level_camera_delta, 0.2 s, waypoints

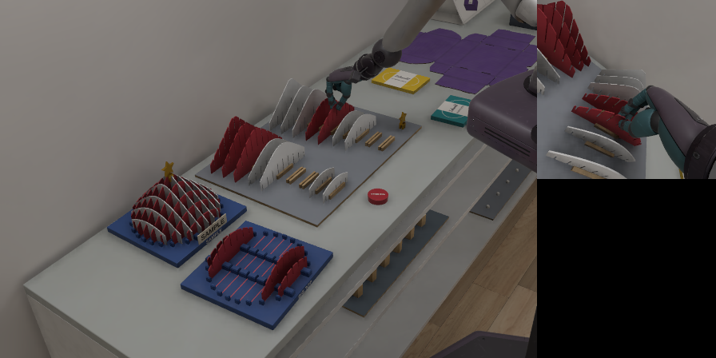R 129 906 1647, -13 99 11, -79 -17 60, 0, tips 15 38 125, 24 52 126, 7 53 126, -9 40 66, -21 39 59. Base. Camera 997, -4 57 82, 100 7 0

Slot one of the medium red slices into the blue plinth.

R500489501t501507498i499498499m499497499r500500497l500500498 B500500500
